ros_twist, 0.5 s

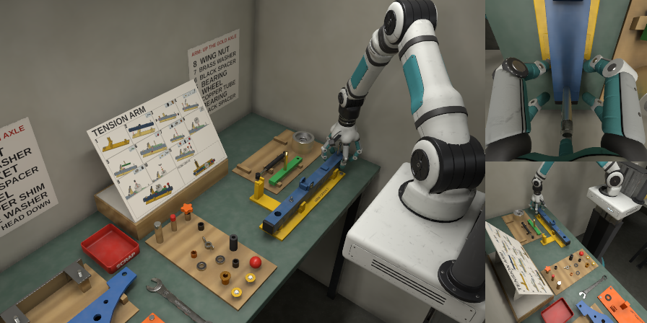R 443 -383 51, 1 -4 -100, 60 -80 4, 66, tips 0 -55 147, 53 -17 146, 23 30 147, -18 25 147, -36 -12 147. Base. Camera -17 802 953, 49 -62 -61, -78 -63 2

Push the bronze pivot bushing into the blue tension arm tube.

twist: {linear: {x: -0.001, y: 0.008, z: 0.073}, angular: {x: 0.00, y: 0.00, z: 0.00}}
gripper: {position: 0.060}
thumb: {thumb_x: 0.000, thumb_y: 0.022, thumb_z: 0.000}
index: {index_x: 0.118, index_y: -0.039, index_z: -0.034}
middle: {middle_x: -0.004, middle_y: -0.006, middle_z: 0.000}
ring: {ring_x: -0.004, ring_y: 0.007, ring_z: 0.000}
little: {little_x: -0.154, little_y: -0.047, little_z: -0.037}
cmd_vel: {linear: {x: 0.000, y: 0.000}, angular: {z: 0.000}}
